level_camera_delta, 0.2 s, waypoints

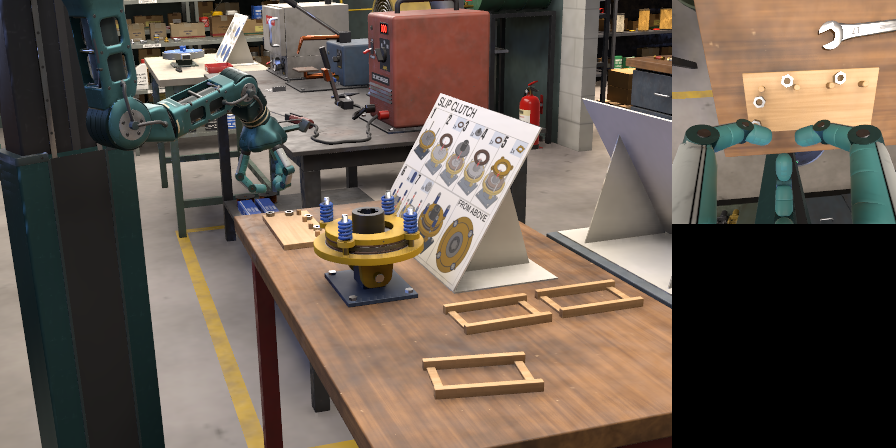R -146 450 1725, 15 99 -2, -29 3 -96, 29, tips 0 -24 137, 19 11 136, -19 11 136. Base. Camera 529, -1 29 96, 100 4 0

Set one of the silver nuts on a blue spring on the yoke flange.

R490518528502509510501t500501500i500501500m498501501
